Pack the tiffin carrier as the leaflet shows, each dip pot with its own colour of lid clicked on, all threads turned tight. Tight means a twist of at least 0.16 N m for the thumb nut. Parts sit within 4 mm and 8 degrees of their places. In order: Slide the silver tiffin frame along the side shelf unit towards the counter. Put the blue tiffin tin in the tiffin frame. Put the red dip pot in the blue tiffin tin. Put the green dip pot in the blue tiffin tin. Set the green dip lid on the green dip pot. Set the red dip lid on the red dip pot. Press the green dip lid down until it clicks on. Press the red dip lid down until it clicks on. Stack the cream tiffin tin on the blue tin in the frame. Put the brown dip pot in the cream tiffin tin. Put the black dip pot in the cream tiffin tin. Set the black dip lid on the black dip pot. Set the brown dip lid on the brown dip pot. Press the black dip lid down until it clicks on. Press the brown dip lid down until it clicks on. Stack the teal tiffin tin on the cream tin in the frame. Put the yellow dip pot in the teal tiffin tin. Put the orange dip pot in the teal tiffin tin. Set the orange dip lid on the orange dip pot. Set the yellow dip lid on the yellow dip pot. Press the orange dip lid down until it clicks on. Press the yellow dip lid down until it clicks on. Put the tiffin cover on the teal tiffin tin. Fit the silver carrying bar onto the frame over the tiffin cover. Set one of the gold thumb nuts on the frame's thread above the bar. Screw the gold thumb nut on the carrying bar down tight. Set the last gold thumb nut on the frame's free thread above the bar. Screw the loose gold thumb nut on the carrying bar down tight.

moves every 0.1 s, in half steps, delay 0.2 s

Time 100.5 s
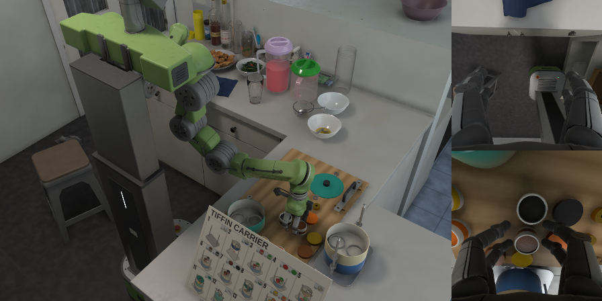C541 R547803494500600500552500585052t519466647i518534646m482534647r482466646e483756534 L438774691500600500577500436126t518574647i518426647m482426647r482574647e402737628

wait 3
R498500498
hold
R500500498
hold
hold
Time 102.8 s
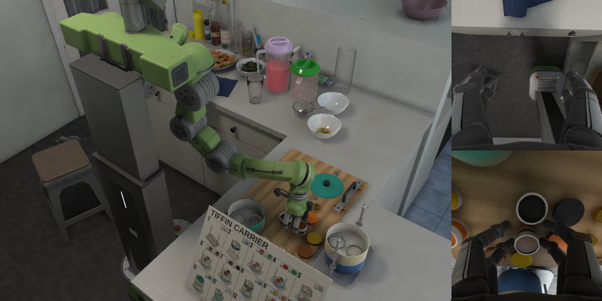C541 R547803494500600500552500585052t519466647i518534646m482529649r482471649e483756534 L438774691500600500577500436126t518574647i518426647m482426647r482574647e402737628

R498462498
R498472498
hold
R498498500
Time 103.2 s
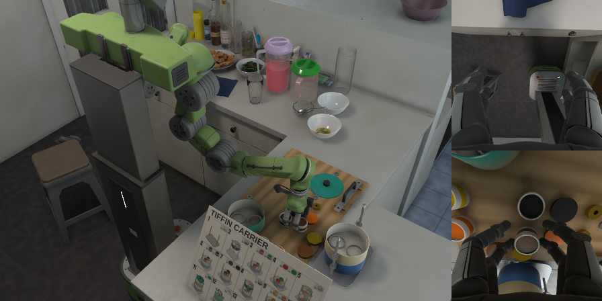C541 R547796494501600500552500585052t519466647i518534646m482529649r482471649e484753533 L438774691500600500577500436126t518574647i518426647m482426647r482574647e402737628

hold
R500494498
R511476490
R523452478500502500500
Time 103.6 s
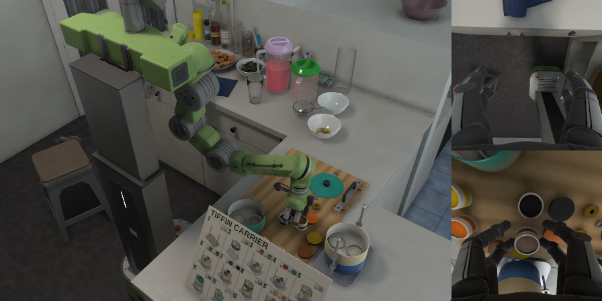C541 R547796494500600500552500585052t519466647i518534646m482529649r482471649e484753533 L438774691500600500577500436126t518574647i518426647m482426647r482574647e402737628

R537428466
R550412456500504500500
R561410448500504500500
R569418440500506500500
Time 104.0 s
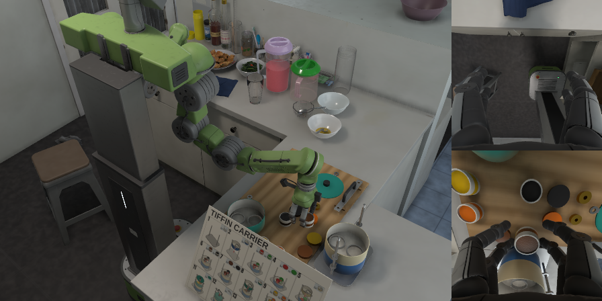C541 R555783488500600500554500584052t519466647i518534646m482529649r482471649e493744527 L438774691500600500577500436126t518574647i518426647m482426647r482574647e402737628

R576438433500506498500
R583458426498508498500
R587478421498512498500
R587494421498512498500
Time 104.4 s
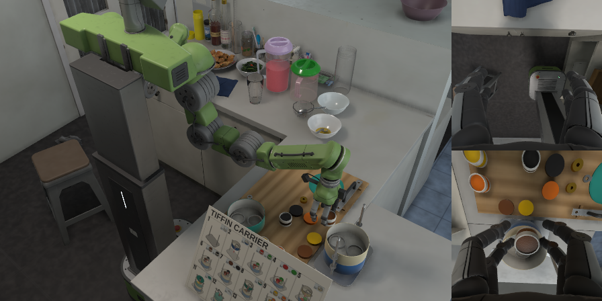C541 R569771476500600501557500582052t519466647i518534646m482529649r482471649e506734518 L438774691500600500577500436126t518574647i518426647m482426647r482574647e402737628

R568514434497512496500
R547530454497510494500
R523534478
R505526493
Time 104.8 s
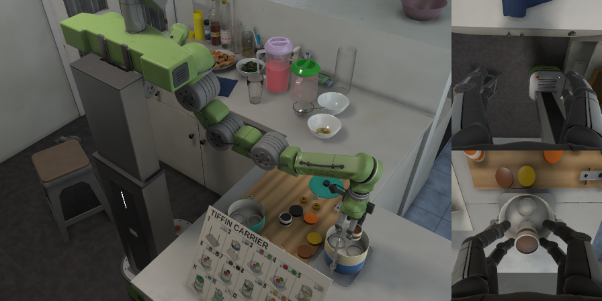C541 R585771462498600501563501577052t519466647i518534646m482529649r482471649e523725505 L438774691500600500577500436126t518574647i518426647m482426647r482574647e402737628

Re494476503
R496504501500500498500
hold
hold
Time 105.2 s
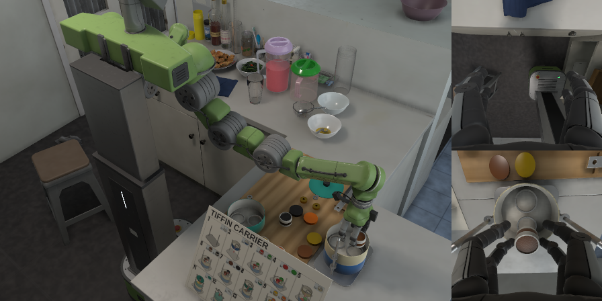C541 R587776460500600500564500577052t519466647i518534646m482529649r482471649e524727504 L438774691500600500577500436126t518574647i518426647m482426647r482574647e402737628

R498514498
R496526499
R496536501
R498536500
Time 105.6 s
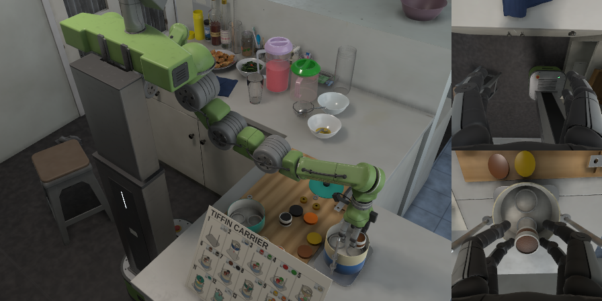C541 R587779460500600500564500577052t519466647i518534646m482529649r482471649e524728504 L438774691500600500577500436126t518574647i518426647m482426647r482574647e402737628

R498538500
R496536499
R496530501
R496520501
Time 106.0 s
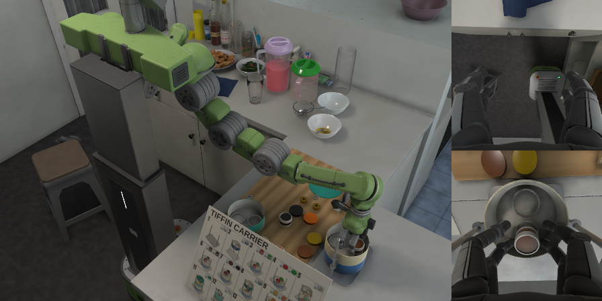C541 R587787460500600500564500576052t519466647i518534646m482529649r482471649e524731504 L438774691500600500577500436126t518574647i518426647m482426647r482574647e402737628

R498508500
hold
hold
hold
